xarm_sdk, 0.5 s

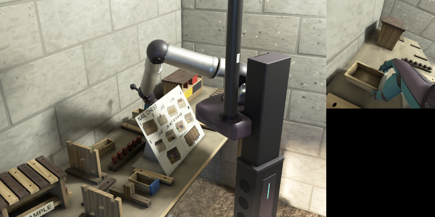R 576 147 80, 29 11 -95, 35 -94 0, 53, tips 15 9 124, 23 78 125, 6 78 125, -10 41 57, -22 41 52. Base. Camera -926 1011 930, 76 -49 -43, -55 -83 -3
arm.set_servo_cartesian([576.4, 146.7, 80.0, -179.9, -18.2, 20.3])
arm.set_gripper_position(473)
arm.move_thumb(14.9, 9.4, 124.3)
arm.move_index(23.4, 77.9, 125.3)
arm.move_middle(5.9, 77.8, 125.0)
arm.move_ring(-9.6, 41.1, 57.2)
arm.move_little(-21.5, 40.7, 51.8)
base.move(0.0, 0.0, 0.0)

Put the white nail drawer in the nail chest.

arm.set_servo_cartesian([576.2, 122.7, 232.4, -180.1, -20.9, 21.3])
arm.set_gripper_position(345)
arm.move_thumb(15.9, 22.5, 123.3)
arm.move_index(23.5, 70.7, 124.5)
arm.move_middle(6.5, 71.6, 123.4)
arm.move_ring(-10.5, 41.8, 56.6)
arm.move_little(-21.1, 40.5, 51.8)
base.move(0.0, -0.2, 0.0)
